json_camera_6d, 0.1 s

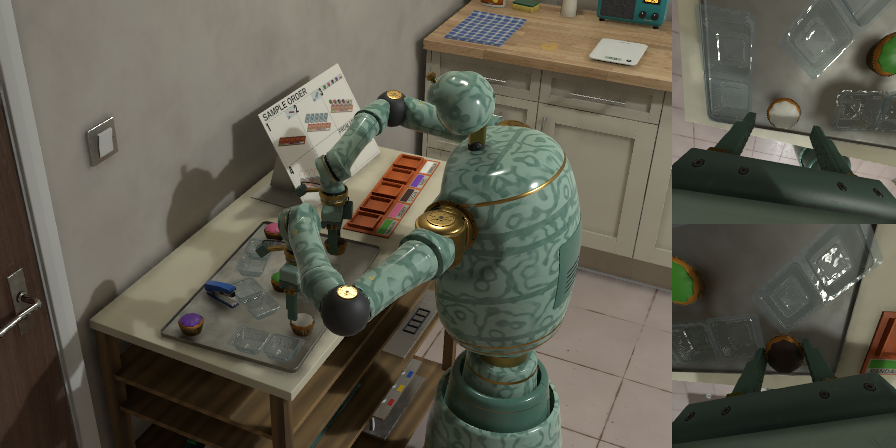R -3 45 2221, 2 85 53, 13 -53 84, 49. L -75 176 1989, 0 85 53, 43 -48 76, 76. Base. Camera 1275, -1 -85 -53
{"right": {"position": [-0.003, 0.045, 2.221], "rotation": [-0.991, -0.054, 0.119, 0.129, -0.527, 0.840], "gripper": 0.049}, "left": {"position": [-0.075, 0.176, 1.989], "rotation": [-0.901, -0.226, 0.370, 0.434, -0.478, 0.764], "gripper": 0.076}, "base": [0.000, 0.000, 0.000]}

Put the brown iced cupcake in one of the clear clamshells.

{"right": {"position": [-0.040, 0.035, 2.237], "rotation": [-0.939, -0.173, 0.296, 0.342, -0.500, 0.796], "gripper": 0.042}, "left": {"position": [-0.076, 0.176, 1.989], "rotation": [-0.901, -0.226, 0.371, 0.434, -0.478, 0.764], "gripper": 0.076}, "base": [0.000, 0.000, 0.000]}
